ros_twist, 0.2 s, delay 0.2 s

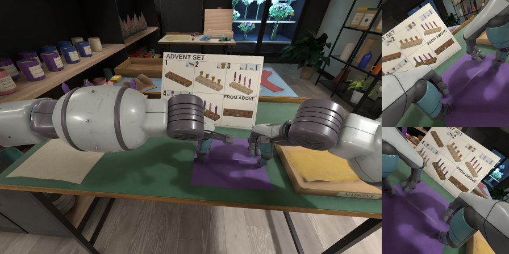R 672 -191 21, 1 0 -100, 99 14 1, 30, tips 22 33 154, 30 83 154, 6 83 155. L 672 -7 20, 0 0 -100, -98 21 0, 23, tips 22 -37 152, 30 -81 154, 6 -81 154. Base. Head 4 37. Camera 263 6 446, 80 6 -60, 7 -100 0

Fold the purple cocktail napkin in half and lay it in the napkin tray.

right_twist: {linear: {x: 0.012, y: 0.001, z: 0.001}, angular: {x: 0.00, y: 0.00, z: 0.00}}
right_gripper: {position: 0.007}
right_thumb: {thumb_x: 0.005, thumb_y: 0.038, thumb_z: -0.011}
right_index: {index_x: 0.000, index_y: -0.026, index_z: -0.008}
right_middle: {middle_x: 0.000, middle_y: -0.016, middle_z: -0.003}
left_twist: {linear: {x: 0.007, y: 0.000, z: -0.001}, angular: {x: 0.00, y: -0.06, z: 0.00}}
left_gripper: {position: 0.005}
left_thumb: {thumb_x: 0.000, thumb_y: -0.006, thumb_z: -0.002}
left_index: {index_x: 0.000, index_y: 0.000, index_z: 0.000}
left_middle: {middle_x: 0.000, middle_y: 0.005, middle_z: 0.001}
cmd_vel: {linear: {x: 0.000, y: 0.000}, angular: {z: 0.00}}
head: {pan: 0.00, tilt: 0.00}
